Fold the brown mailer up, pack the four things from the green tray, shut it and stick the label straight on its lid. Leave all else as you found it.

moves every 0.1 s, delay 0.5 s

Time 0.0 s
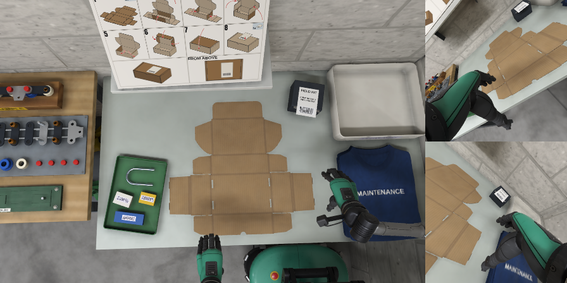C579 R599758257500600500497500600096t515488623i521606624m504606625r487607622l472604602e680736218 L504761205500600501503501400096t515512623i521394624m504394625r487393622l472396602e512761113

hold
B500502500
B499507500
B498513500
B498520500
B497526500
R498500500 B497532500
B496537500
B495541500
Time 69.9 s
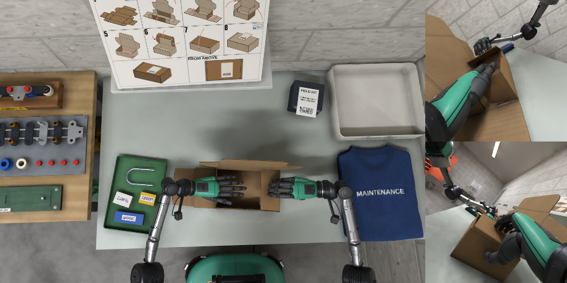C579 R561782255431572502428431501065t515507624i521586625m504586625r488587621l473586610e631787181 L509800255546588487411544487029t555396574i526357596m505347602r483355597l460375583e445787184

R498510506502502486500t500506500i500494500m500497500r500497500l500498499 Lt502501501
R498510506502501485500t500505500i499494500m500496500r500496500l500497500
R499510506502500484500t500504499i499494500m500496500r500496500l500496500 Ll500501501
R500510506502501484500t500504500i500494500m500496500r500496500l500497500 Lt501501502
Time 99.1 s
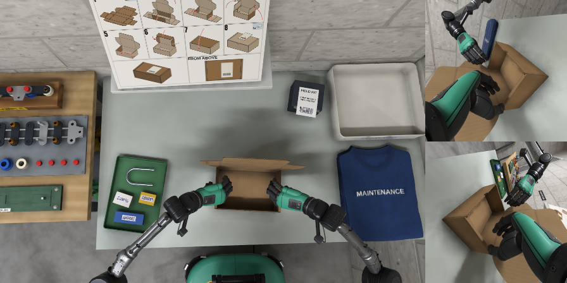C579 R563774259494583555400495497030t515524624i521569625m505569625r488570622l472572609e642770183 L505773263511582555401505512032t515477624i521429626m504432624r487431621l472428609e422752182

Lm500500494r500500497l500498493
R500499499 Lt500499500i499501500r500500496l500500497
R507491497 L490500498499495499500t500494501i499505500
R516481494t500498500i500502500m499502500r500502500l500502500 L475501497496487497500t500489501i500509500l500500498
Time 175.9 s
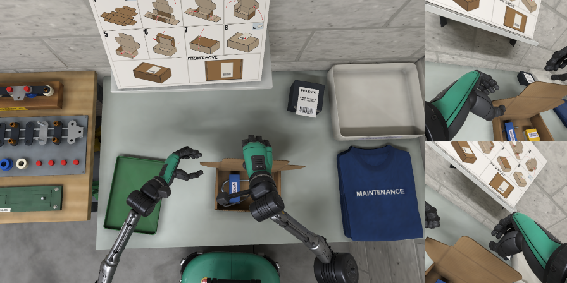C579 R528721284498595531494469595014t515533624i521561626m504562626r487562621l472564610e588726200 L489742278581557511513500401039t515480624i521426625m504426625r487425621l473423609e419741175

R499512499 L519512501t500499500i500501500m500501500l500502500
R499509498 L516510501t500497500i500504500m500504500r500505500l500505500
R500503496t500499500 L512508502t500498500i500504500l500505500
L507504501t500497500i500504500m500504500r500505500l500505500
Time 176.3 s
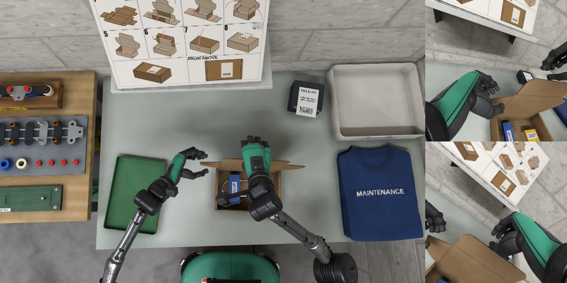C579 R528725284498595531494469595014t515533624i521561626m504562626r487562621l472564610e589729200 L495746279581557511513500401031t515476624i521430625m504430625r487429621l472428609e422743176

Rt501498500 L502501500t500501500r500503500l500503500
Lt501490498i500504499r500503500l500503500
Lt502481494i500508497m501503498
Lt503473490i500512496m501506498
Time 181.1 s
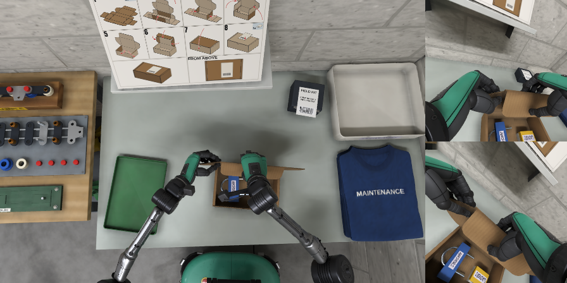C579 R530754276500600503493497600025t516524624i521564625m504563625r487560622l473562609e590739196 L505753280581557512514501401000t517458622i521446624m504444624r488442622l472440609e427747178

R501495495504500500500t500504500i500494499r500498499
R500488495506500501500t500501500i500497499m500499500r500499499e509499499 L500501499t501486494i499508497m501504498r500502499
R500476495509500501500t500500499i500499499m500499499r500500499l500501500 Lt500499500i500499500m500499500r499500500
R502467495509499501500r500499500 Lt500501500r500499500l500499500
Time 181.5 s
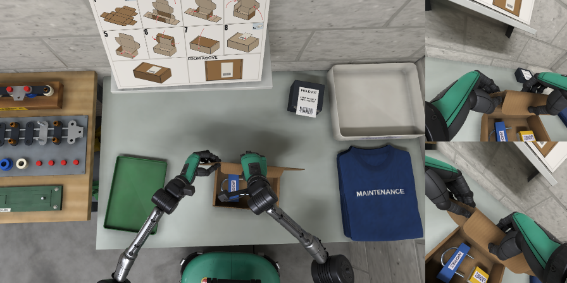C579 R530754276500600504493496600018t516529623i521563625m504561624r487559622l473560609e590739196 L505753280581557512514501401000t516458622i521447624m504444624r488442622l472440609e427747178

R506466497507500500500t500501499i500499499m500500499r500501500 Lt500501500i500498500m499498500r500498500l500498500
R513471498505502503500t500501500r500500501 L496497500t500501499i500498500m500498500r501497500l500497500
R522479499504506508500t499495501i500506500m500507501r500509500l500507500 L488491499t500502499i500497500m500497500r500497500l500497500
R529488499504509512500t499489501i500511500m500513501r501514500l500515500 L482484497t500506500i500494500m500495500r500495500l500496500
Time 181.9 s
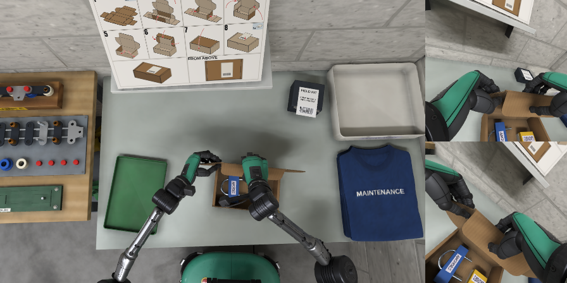C579 R530751275499599512494488599019t517529624i521564626m504561625r487558622l473558609e593740195 L505753280581557512514501401000t516459623i521447624m504444624r488442622l472440609e427747178

R534494499504510514500t498487501i500513500m500514501l500514501 L478482496t499513501i500488501m500489500r500491500l498489500
R537497498504510514500m500510500r501510500l500512500 L477483497t499518502i500483501m500486501r500488499l500487500
R538498498504510513500t499496500r500507500l500508499 L478486498t499516502i500485501m500486501l501485499
R538498499504510513500t500499500e525512481 L480493500500497499500t499511501r500492500l501493500e489492492
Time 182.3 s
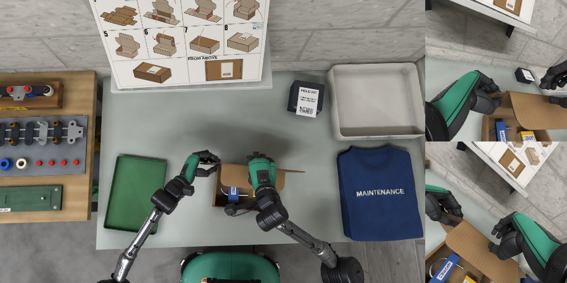C579 R534737274496597522496478597018t517529623i521563625m504561624r487559622l473559609e597737196 L503753280581557511514500401004t517461623i521444624m504442624r488439622l472437609e427747178

R538499499504510513500 L482499502501489498500i500496500r500495500
R537500499504510513500l500501500 L485505503501484497500i500498500
R536502499504510513500 L487508503502483497500
R535506501504510514500 L487510504502483497500
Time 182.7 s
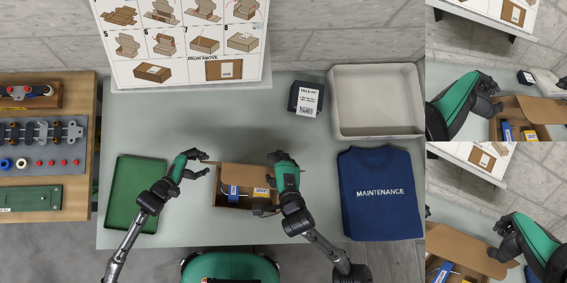C579 R549734274480593530516473595044t515517624i521576625m504576625r488574622l473576610e607743190 L494745278581557512514500401031t516476624i521430625m504429625r488429622l472425609e422744176

R534511502504511514500 L488511505502483497500
R534516504504511514500 L488511506502483496500
R533520504505511515500 L488511506502483496500
R533522504505511515500e506516473 L489511506502483497500
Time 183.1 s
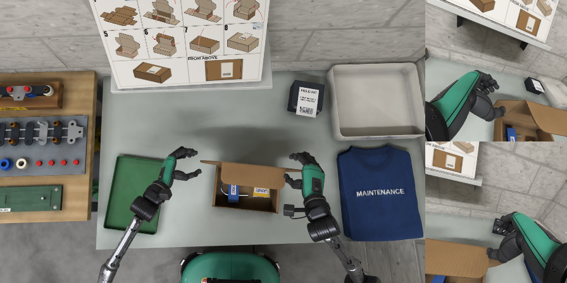C579 R565734274467586540535472589045t515517624i521577625m504577625r488577622l473580609e616749181 L486746280580554526530501405045t515483624i521423625m504423625r488422621l472420609e418742171

R533521505505512515500e503514476 L491511506502483497500
R530521505505512515500 L495511506502484497500
R525522506504511514500 L500511507502486497500
R516522507504510513500 L504512509501488498500
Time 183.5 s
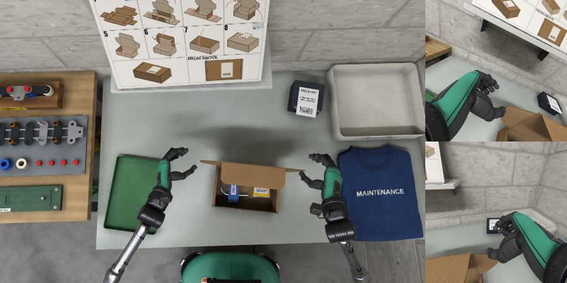C579 R579739275457575551555476580046t515517624i521577625m504577625r488577622l473580609e622756170 L480750283573549547553502415046t515484624i521423625m504423625r487422621l472420609e418748167

R505521508504510512500 L507513509501489498500
R496522509504509512500 L507510507501492499500
R490521509504509511500 L503505503500496500500
R490516507503507508500
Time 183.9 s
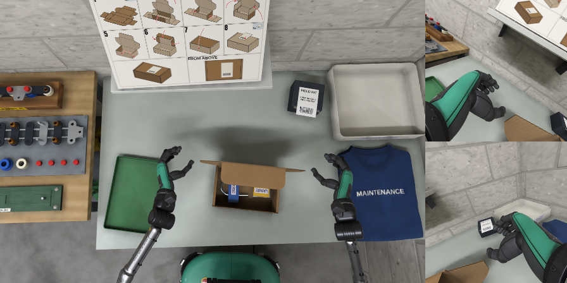C579 R592748278452560564572485568046t515517624i521577625m504577625r488577622l473580609e623763160 L477755286562545564572501430046t515484624i521423625m504423625r487422621l472420609e425757165

R494507503501503504500
hold
R500499500
hold
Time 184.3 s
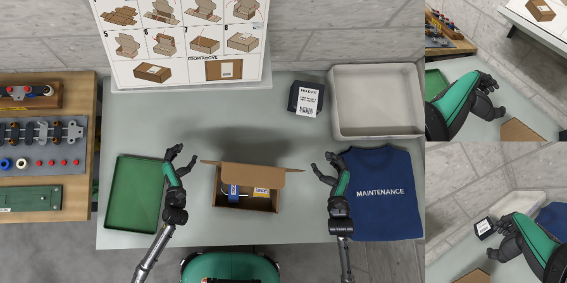C579 R594757282451546574582496557046t515517624i521577625m504577625r488577622l473580609e614770156 L479759290554542573580500441046t515484624i521423625m504423625r487422621l472420609e435764167

R497500495500502500500 L504500503500502500500
R492500485500506500500 L511500508500506500500
R490500481500507500500 L514499506500507500500
R491500485e493506490 L510499498
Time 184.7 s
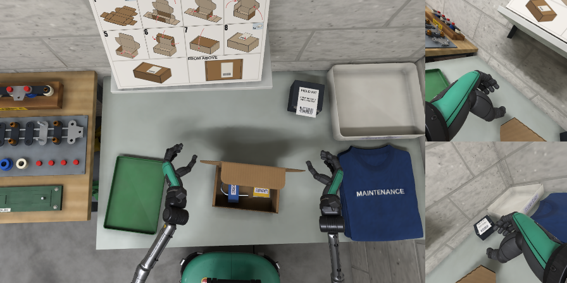C579 R592760283452542577585500553046t515517624i521577625m504577625r488577622l473580609e608773156 L479759290553543573581500441046t515484624i521423625m504423625r487422621l472420609e436764167

R493500489 L506500491e497501496
R494500489500500500500 L505501488e495501493
R493501488t500496500 L506501486t501504500
R490501487 L507501484
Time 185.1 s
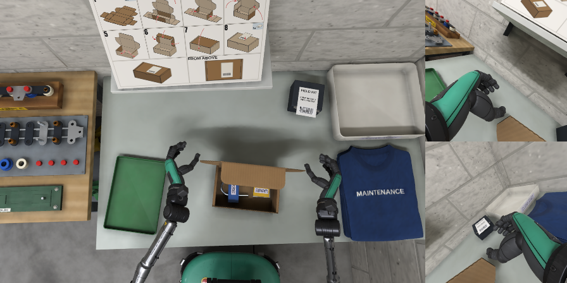C579 R590760279456542579588500548046t515517624i521577625m504577625r488577622l473580609e605775154 L482759292557543570577500437046t515484624i521423625m504423625r487422621l472420609e437764169

R488502486t501491501 L509501483t501508500
R485502486t501488501 L512501483t501510501
R484502487t501486502 L513502484t501511501
R483502489t501487501 L513502485
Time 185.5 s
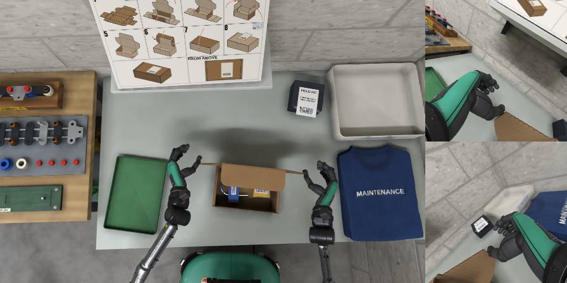C579 R588760274458542580589500546040t515522624i521577625m504577625r488577622l473580609e603777150 L484760288558543569576500435041t515478624i521423625m504423625r487422621l472420609e435763168

R482502491t501490501 L514502486t500506500
R479501492e491503497 L516501487
R480498494t501496500 L517498490t500502500
R483494497t501498500e496500505 L516493493e507502503
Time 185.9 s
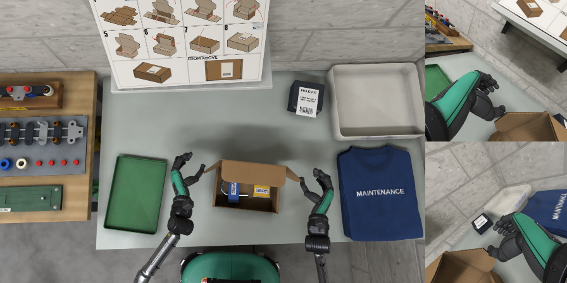C579 R583760268458542580589500546042t515520624i521577625m504577625r488577622l473580609e601779145 L488760281559543569576500435045t515483624i521423625m504423625r487422621l472420609e434765164

R486492499t501499500e502498508 L513492495t501501500e505500505
R488494499t501500500e505497508 L511494496t501501500
R492497500500496500500t501495499i500505500m500505500r500505500l500504500e509497506 L508497499500503500500t501507500i500495500m500495500r500495500l500495500
R496499503499490499500e517495504 L505498502500509500500
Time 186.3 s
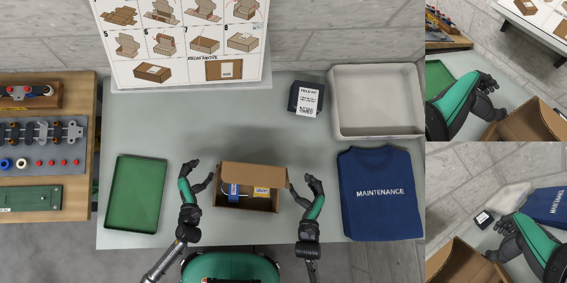C579 R575761264458542580589500546051t515511625i521577625m504577625r488577622l473580609e598781142 L494761275559543569576500435050t515487625i521423625m504423625r487422621l472420609e437768161

R499500505498487499500t501493499l500504500e523492504 L503500504499514501500t501509500
R500499506499486499500t501494500e526490505 L502499505499515501500
R500499505499485499500 L502500505499515501500t502506499
R500500505498485499500 L503500505499515502500
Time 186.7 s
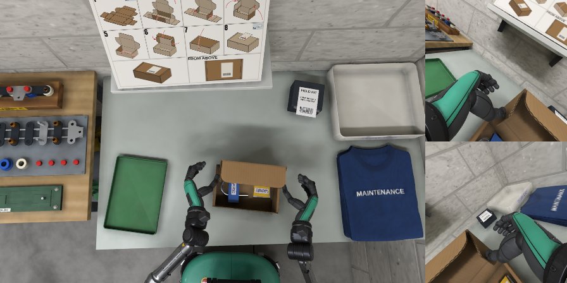C579 R570758263458542580588500547049t515513625i521577625m504577625r488578622l473580609e597780144 L499758273559543569576500435047t514485624i521423625m504423625r487422621l472420609e439769163

R499499506499485499500t500498500 L503499505499515502500
R499499506499485499500t500499500 L502499505499515501500t501502500
R498499505499484499500t500500501 L503500505499516501500
R497499505499483498500t500501501 L505500504499518502500t501500501
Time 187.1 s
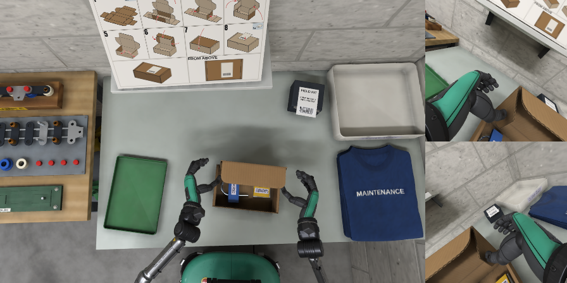C579 R569758265444545570578499563058t515509624i521582625m504582625r488582622l472585609e606777146 L501758275570544556562500421057t515490624i521418625m503418625r487417621l472415609e433764164

R496499505499481498500 L506500503499519503500t500500501
R496500504499481498500t501501500 L506499503499519502500t500499501
R496500504499481498500t501501500 L506499503499519502500
R495499504499481498500 L506499503500520502500t500499500
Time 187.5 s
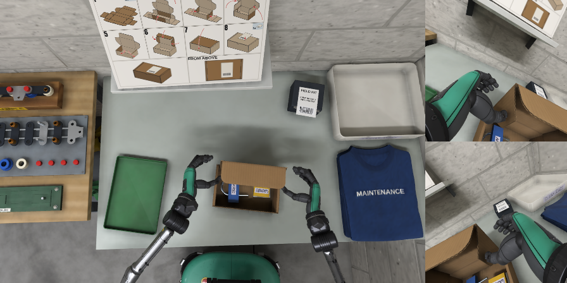C579 R568758267430547554561500579059t515508624i521582625m504582625r488582622l472585609e617771150 L502758277580547538542501409059t516492624i521418625m503418625r487417621l472415609e426756168

R495499505499481498500 L507499503500520502500t500499500
R494499505499481498500t500501500 L507498503500520502500t500499500
R494499504499482498500t500500499r500498500l500497500 L507498502501519502500t500496500i500503500m501503500r500503500l500503500
R494499502500483498500t500507499i499496500m500498500 L506499500501517502500t501494500m501502500
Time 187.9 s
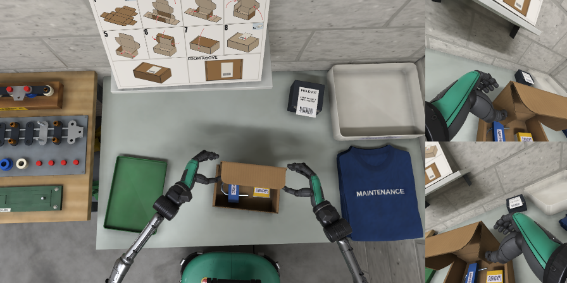C579 R566758268420550532537499593057t515510625i521582625m504582625r488582622l472585609e628762155 L504758278586550514516500401058t515491625i521418625m503418625r487417621l472415609e422746174

R494499500501485498500t501516498i499491499m500495499 L505499499501515502500t501484498i499508499m500504499
R495499500501486497500t502524497i499487499m500492499 L505499499501514503500t502476496i499513499m500507499
R494499500500486497500t500499500i500501500m500499500 L506500499501514503500t500501500i500499500m499500500
R493500500500485498500t500490501 L506499500501514502500t501509501m500498501
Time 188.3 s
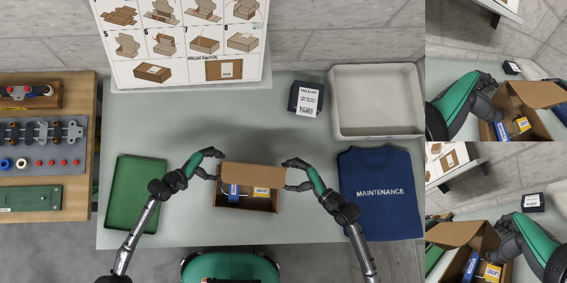C579 R564758270415553508509500600056t515511625i521582625m504582625r488582622l472585609e630754163 L507758278584553488487500401057t514490625i521418625m503418625r487417621l472415609e428744182

R494500500500488498500t501485502i501506501 L504499499501511501500t501514502i501491501
Rt502490501 L502499499t502509500i500497500
Rt502494500i501500500 L501499499500501501500t502505500
Rt502497500i500499500
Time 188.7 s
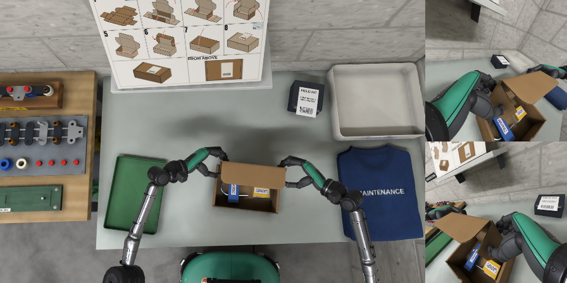C579 R562758270418556489486500599034t515526623i520574625m504576624r488581622l472582609e626752170 L509758277577556470464500407034t514475623i521428625m504424624r487420621l473418609e437743189

Rt502499500
Rt502501500 Lt502499500
Rt502502500 Lt503498500
Rt502503500 Lt503497500
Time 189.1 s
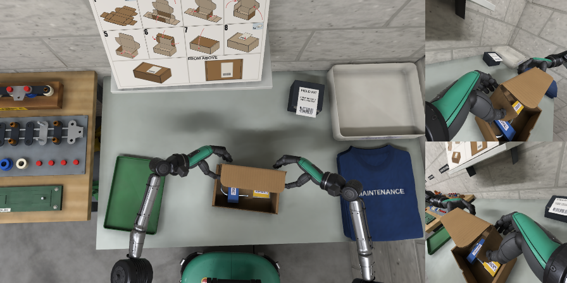C579 R560758269421557477473501596054t514511625i521580626m504579625r488580622l472582609e622750176 L510758277572557461452500412053t514489624i521420625m504421626r487420621l473418609e443740194

R499500499t502504500 Lt502497501
L500500500t502496501
Rt501504501
Lt501497500
Rt501503500 Lt501497500
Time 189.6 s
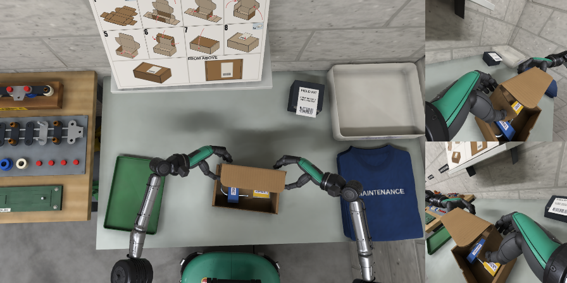C579 R560758269421557478473501596054t515510624i521579626m504579625r488580622l472582609e622750176 L510758277572558461452500412054t515490624i521421625m504421626r487420621l473418609e443739194

Lt501497499
Lt500497499
R500501497504500500500t499503500i500498500r500495500l500495500 L500501496504500499500m500501499r500504500l500504500
R500504491511500499500t499508499i500496499m500498500r500493500l500494500 L499504490511500498500t499494499i500503500m500502499r500506500l500506500
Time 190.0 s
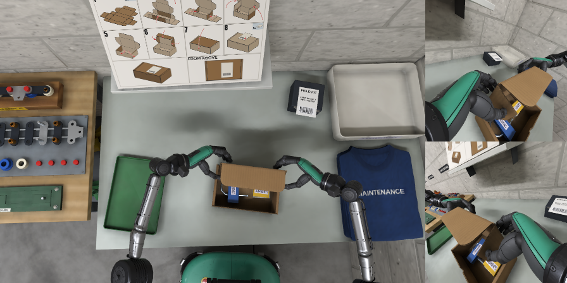C579 R560758269421557478473501596052t516513624i521579626m504579625r488580622l472582609e622750176 L510758277572558461452500412052t516487625i521421625m504421626r487420621l473418609e443739194

R499506486517500498500 L498507485517500498500t499493500i500504500e478517478
R500507484519501498500i500495499m500498500l500497500 L498507483519500498500m500502500r500503500l500504500
R500508485518501498500t501504500i499494500m500498500r500498499l500498500 L499507483518500497500t500501501i500501501m500500501r500497500l500497500
R500510486518500498500r500498499l500498500 L499509486517500497500t500503500i500501500
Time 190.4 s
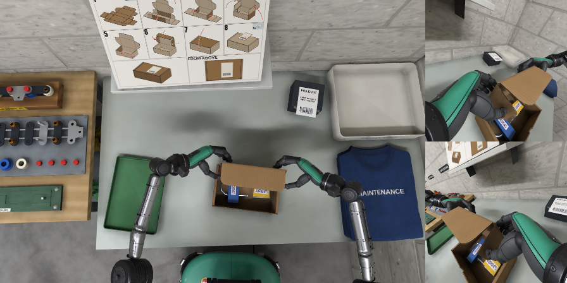C579 R560758269421557478473501596050t516515624i521580626m504579625r488580622l472582609e622750176 L510758277572558461452500412050t516486624i521421625m504421626r487420621l473418609e443739194

R499510487517500498500m500498500r500498500l500498500 L499511487517500497500
R499511488517500498500t501502500r500498500l500498500 L499511488517500497500t500502500
R499512489518500498500t500501500i500496500 L499511488517500497500t500501500
R498514489518500499500t500499500i500497500 L500513490518500498500i500502500
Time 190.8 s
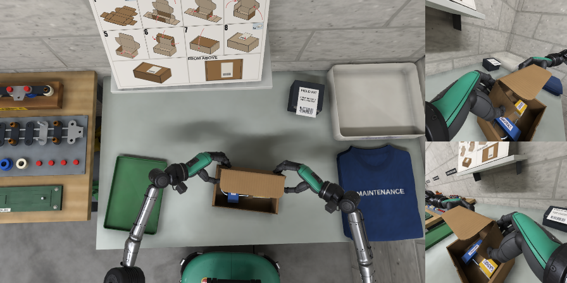C579 R560761265423563491473480594044t515519624i521579625m504577625r488574622l472576609e625755168 L509760272573563474452520414044t515481624i521422625m504423625r488426621l473424609e435746186

R498515490518500499500i500498500m500501500 L500514491518500497500
R499515491518500498500 L500514491518500497500t500499500
R499512493515500498500 L499512493515500498500e506515484
R500507497 L500506497508500499500t500498500e503506493
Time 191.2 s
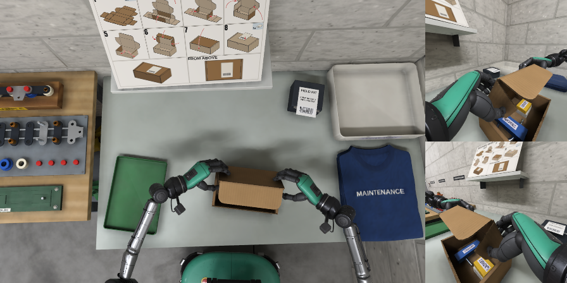C579 R560764260425565508472457586041t516520624i521577625m504575625r488572622l472573609e626761157 L509764267575565491453543423047t515484624i521422625m504422626r487422621l473420609e431754176

R500503500
R500502501500500500500 Lt500497500
Rt499500500
Lt500497500
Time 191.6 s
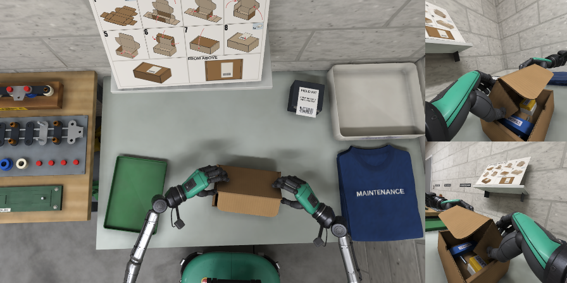C579 R559770256426563526471436571043t516519624i521577626m504575625r488571621l472573609e622769148 L509770263577563508455563437048t515486624i521423625m504422626r487422621l473420609e433762167

Lt500497500
R500500500 Lt500496500
R504497499t500499500i500499500m500501500r500502500l500502500
R510492497r500504500l500504500
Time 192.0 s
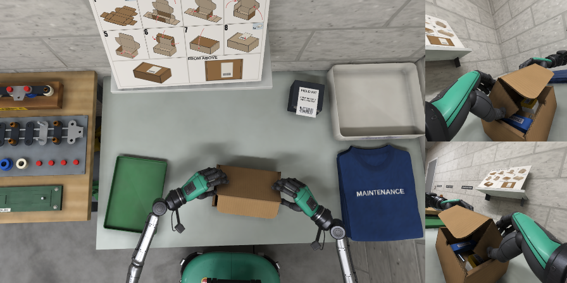C579 R559771255427561530470432567043t516519624i521577626m504576625r488571621l472573609e620771146 L508771262578562513455568442048t515486624i521423625m504422626r487422621l473420609e433764166

R514480493497503496500t501493500i500505500m500507500r500512500l501509500e525484495 Lt500497500
R514468489494507492500t501491500i500508500m500509500r500513500l500513500e541469494 Li499502500
R507468487493509490500t500492500e542463496
R498475488492510489500r500505500e531468501
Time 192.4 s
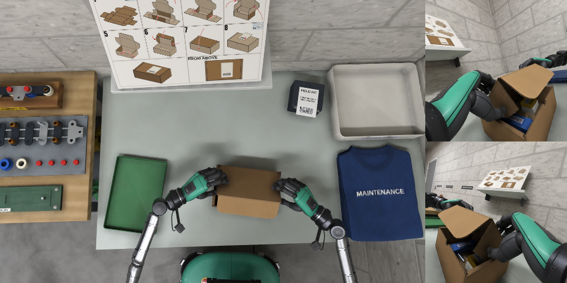C579 R559771255427561530470432567043t515518624i521577626m504576625r488571621l472573609e620771146 L508771262578562512455568442047t515485624i521423625m504422626r487422621l473420609e434764166

R490481489492510489500e516480507
R485485490492510490500e502494512 L500501500i500503500
R484488491492510490500e493502517 Lt501499500
R484489492492511489500 Li501504500
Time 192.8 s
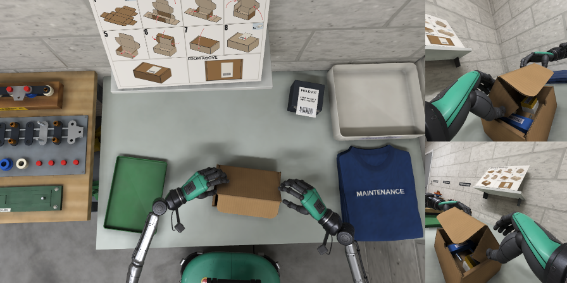C579 R565764253432567530470437572054t515513624i521581626m504582625r488581621l473582609e630764144 L508771263578562512455568442046t515483625i521422625m504422626r487422621l473420609e433764166

R484490493492511489500 Lt501500500
R482493494492510489500
R479497497491510489500 Li500505499
R476501500491510489500
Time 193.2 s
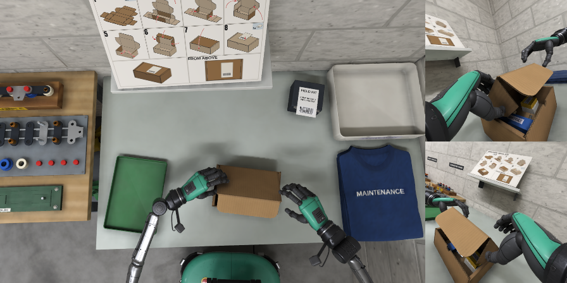C579 R562755247449581531472451582062t515509624i521585626m504585625r488586621l472587609e638755146 L508771262578562512455568442046t515482625i520421626m504422626r487422621l473420609e433764166

R474505503492510489500
R472507505492510489500 Lt500500499
R474510505492510488500
R477512506492510488500t500502500i500499500m500498500r500498500l500498500
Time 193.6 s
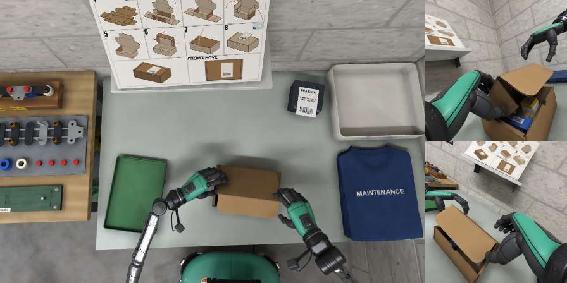C579 R555752244468591527479465591062t515508624i521585626m504585625r488586621l472587609e631757157 L508771263578562513455568442046t515483625i521421626m504422626r487422621l473420609e433764166

R483516505495507492500t500505500m500499500 Li500505500
R490519504t500502500r500499500l500499500 Lt500502501i500503500m500498500r500498500l500498500
R496518502505500500500t500502500r500497500l500498500 L496496500
R499513498511500501500t500507500i500496500m500498500r500495500l500495500 L489491501t501500501m500501500r500501500l500501500
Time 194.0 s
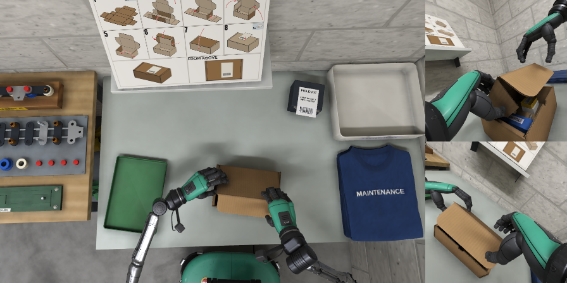C579 R545754245487597518489480597062t515508624i521585626m504585625r488586621l472587609e616756174 L508771263578562512455568442046t515483624i521422625m504422626r487422621l473420609e433764166

R500510496513500501500 L479485501m500501500r500501500l500501500
R499508497513500500500m500498500r500496500 L471483500t501493500m500502500
R499508497512500500500t501505500i500494500m500497500r500497500l500498500 L472486500t500498500i500498500
R499509496511499501500m500497500r500497500l500498500 L477489500
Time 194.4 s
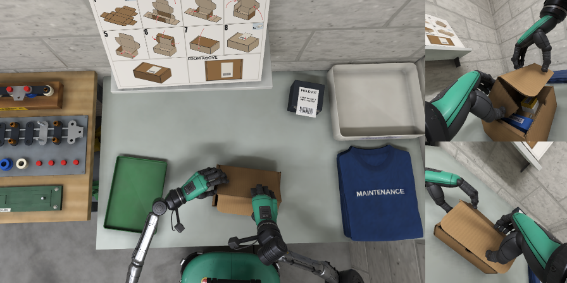C579 R538761247500599512498488599058t515512624i521584626m504584625r488584621l472585609e606756182 L508771263578562512455568442048t515485624i521423625m504422626r487422621l473420609e433764166

R500510496510499501500t501504500i500494500m500497500l500498500 L480492501
R500510496511500500500t501505499i500494499m500497500r500497500l500497500 L482492500
R500513494512500500500t501506499m500497500e510505485 L480492500
R499516493513500501500t501506499m500497500r500497500l500498500e511505483 L478493500
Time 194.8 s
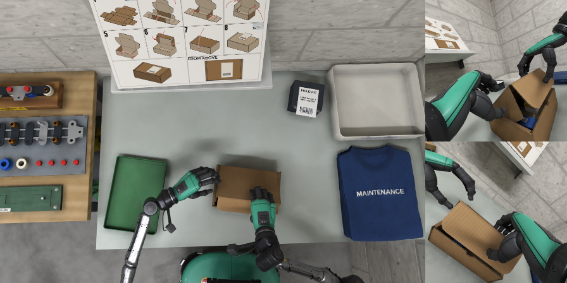C579 R537765247500596529498471596052t514516624i521583626m504583625r488579622l472581609e610759176 L500766263578562513455568442046t515485625i521425625m504422626r487422621l473420609e429761165

R499516493512500501500i500495500m500497500r500499500l500498500 L485496501
R500514494510500500500
R500513496505499500500t501502500i500495500r500499500 L500500500
Rt501500501r500499499
